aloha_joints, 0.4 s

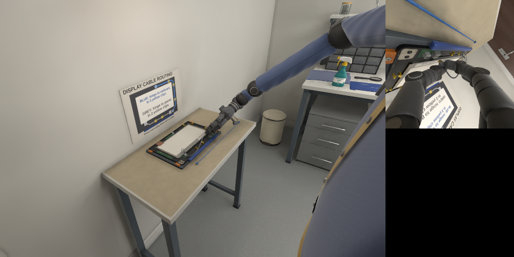R joints 72 63 -113 83 -6 47 0, 764 -376 884, 19 88 -44, -71 43 56, 13, tips 0 -18 180, 15 -4 169, -15 40 178. Torso joints 844. Base. Camera 164 330 1468, 61 -59 -52, -72 -70 -5
[1.262, 1.101, -1.980, 1.443, -0.101, 0.815, -0.009, 0.09, 0.000, -0.018, 0.180, 0.015, -0.004, 0.169, -0.015, 0.040, 0.178, 0.844, 0.000, 0.000, 0.000]

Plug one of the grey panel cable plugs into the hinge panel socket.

[1.225, 1.078, -1.965, 1.382, -0.063, 0.914, -0.020, 0.00, 0.000, -0.009, 0.177, 0.015, -0.011, 0.166, -0.015, 0.040, 0.178, 0.844, 0.000, 0.000, 0.000]
